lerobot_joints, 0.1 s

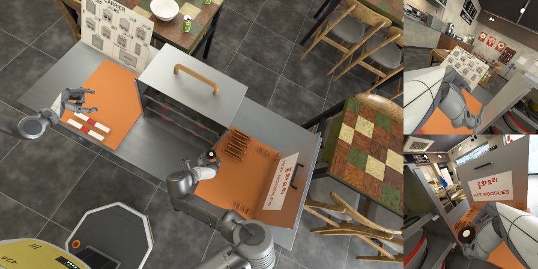R joints 81 57 -121 120 14 -91 -153, 666 -279 182, 79 14 -60, 20 -98 3, 22, tips 14 24 134, 17 76 135, 7 48 68, -11 47 60. L joints 88 80 -131 130 -27 -59 -154, 605 260 277, 63 -63 -46, -71 -71 0, 40, tips 12 -12 134, 16 -90 136, 7 -47 80, -11 -43 71. Torso joints 808. Base. Camera 382 -204 1077, 37 1 -93, 44 -88 17
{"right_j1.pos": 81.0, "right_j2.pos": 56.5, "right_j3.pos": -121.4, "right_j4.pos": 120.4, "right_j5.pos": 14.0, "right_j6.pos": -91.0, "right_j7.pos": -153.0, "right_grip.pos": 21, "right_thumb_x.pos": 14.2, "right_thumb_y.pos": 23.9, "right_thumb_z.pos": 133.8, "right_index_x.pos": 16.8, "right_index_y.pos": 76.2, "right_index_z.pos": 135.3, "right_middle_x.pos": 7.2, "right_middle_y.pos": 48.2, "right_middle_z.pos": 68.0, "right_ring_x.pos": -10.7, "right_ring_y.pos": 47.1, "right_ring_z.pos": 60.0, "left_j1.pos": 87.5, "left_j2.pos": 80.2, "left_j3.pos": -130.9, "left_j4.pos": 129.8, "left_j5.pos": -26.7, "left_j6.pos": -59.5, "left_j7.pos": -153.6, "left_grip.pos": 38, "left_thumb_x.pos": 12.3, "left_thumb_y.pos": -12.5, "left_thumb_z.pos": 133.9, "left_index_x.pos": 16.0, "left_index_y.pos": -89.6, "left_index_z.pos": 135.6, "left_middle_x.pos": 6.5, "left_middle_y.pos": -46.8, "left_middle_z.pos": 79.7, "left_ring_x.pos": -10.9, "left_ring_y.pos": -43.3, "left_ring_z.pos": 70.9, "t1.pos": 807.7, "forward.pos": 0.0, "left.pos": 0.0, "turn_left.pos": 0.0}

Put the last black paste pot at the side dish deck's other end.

{"right_j1.pos": 86.4, "right_j2.pos": 48.8, "right_j3.pos": -114.9, "right_j4.pos": 120.3, "right_j5.pos": 35.0, "right_j6.pos": -103.6, "right_j7.pos": -148.4, "right_grip.pos": 7, "right_thumb_x.pos": 16.2, "right_thumb_y.pos": 44.9, "right_thumb_z.pos": 128.7, "right_index_x.pos": 19.2, "right_index_y.pos": 55.6, "right_index_z.pos": 130.0, "right_middle_x.pos": 7.2, "right_middle_y.pos": 48.0, "right_middle_z.pos": 67.9, "right_ring_x.pos": -10.7, "right_ring_y.pos": 47.2, "right_ring_z.pos": 60.0, "left_j1.pos": 87.4, "left_j2.pos": 80.2, "left_j3.pos": -130.9, "left_j4.pos": 129.7, "left_j5.pos": -26.9, "left_j6.pos": -59.5, "left_j7.pos": -153.5, "left_grip.pos": 38, "left_thumb_x.pos": 12.1, "left_thumb_y.pos": -12.8, "left_thumb_z.pos": 133.9, "left_index_x.pos": 16.0, "left_index_y.pos": -89.6, "left_index_z.pos": 135.6, "left_middle_x.pos": 6.6, "left_middle_y.pos": -46.8, "left_middle_z.pos": 79.8, "left_ring_x.pos": -10.9, "left_ring_y.pos": -44.0, "left_ring_z.pos": 70.4, "t1.pos": 808.5, "forward.pos": 0.0, "left.pos": -0.1, "turn_left.pos": 0.0}
